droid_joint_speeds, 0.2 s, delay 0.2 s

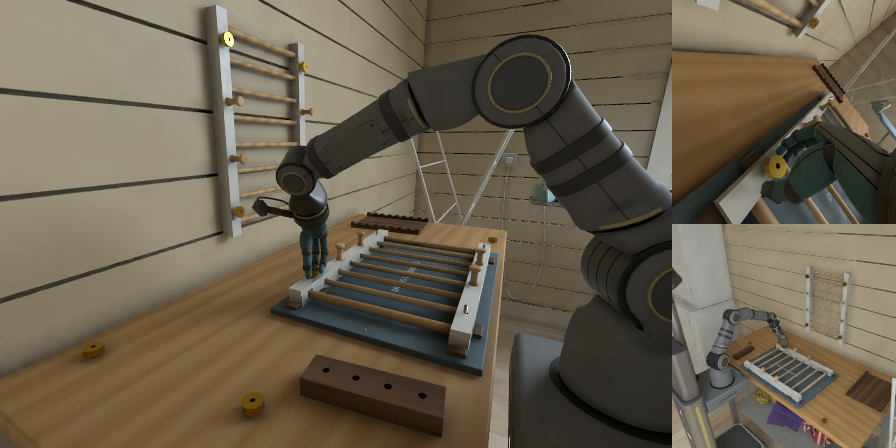R joints -15 31 -15 87 -25 62 94, 536 -47 63, -3 13 -99, 16 -98 -13, 36, tips 12 15 105, 20 63 105, 5 63 106. Torso joints 493. Base. Camera 216 474 309, 45 -86 -24, -89 -46 0

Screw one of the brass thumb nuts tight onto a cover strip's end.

[0.97, -0.23, 0.73, 0.28, 0.73, -0.86, -2.65, 0.56, 0.000, 0.000, 0.000, 0.000, 0.000, 0.000, 0.000, 0.000, 0.000, 0.000, 0.000, 0.000, 0.00]
